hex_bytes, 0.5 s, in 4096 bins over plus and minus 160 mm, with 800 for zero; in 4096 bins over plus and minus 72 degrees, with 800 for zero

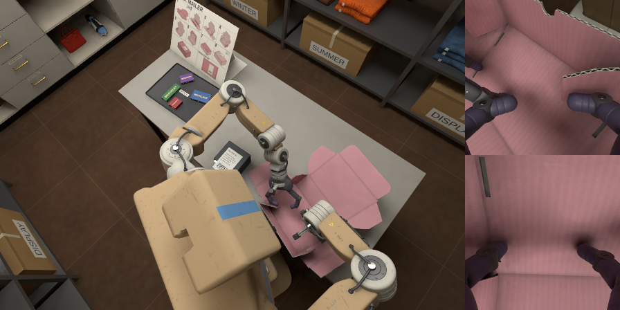R 212 1108 168, 12 99 7, -50 0 87, 75, tips 0 -46 145, 0 46 145. L 109 1073 240, 14 75 -64, -88 39 26, 47, tips 0 32 129, 0 -32 131. Base. Camera 1125, -8 91 40, 100 9 0

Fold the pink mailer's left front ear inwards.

8008008008008008006CE80080080080080080078F7505E87F877596C9F7800800800800800800800800800
